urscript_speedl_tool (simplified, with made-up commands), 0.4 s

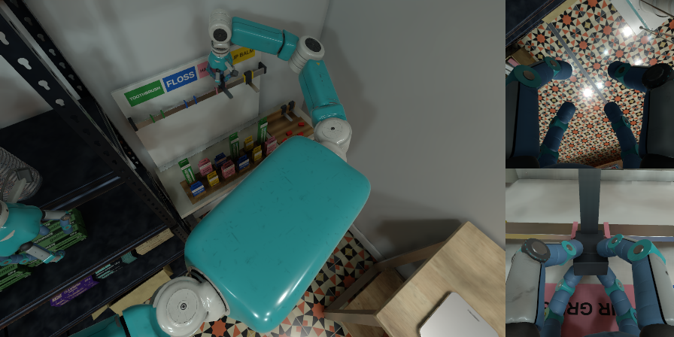R -115 589 757, -11 98 17, -98 -14 15, 23, tips 0 -18 122, 18 0 122, 0 18 122, -18 0 122. L -380 460 110, -1 100 0, 67 0 75, 48, tips 0 31 123, 30 0 124, 0 -30 124, -30 0 124. Base. Camera 976, 1 86 52, 100 -1 0

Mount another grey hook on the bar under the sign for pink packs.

right: speedl(in_tool([-0.005, 0.007, 0.026, -0.01, 0.05, 0.00]), a=5)
right: rq_move(239)
right: set_thumb([0.000, 0.000, 0.000])
right: set_index([0.000, 0.000, 0.000])
right: set_middle([0.000, 0.000, 0.000])
right: set_ring([0.000, 0.000, 0.000])
left: speedl(in_tool([0.000, 0.000, 0.000, 0.00, 0.00, 0.00]), a=5)
left: rq_move(158)
left: set_thumb([0.000, 0.000, 0.000])
left: set_index([0.000, 0.000, 0.000])
left: set_middle([0.000, 0.000, 0.000])
left: set_ring([0.000, 0.000, 0.000])
set_base([0.000, 0.000, 0.000])
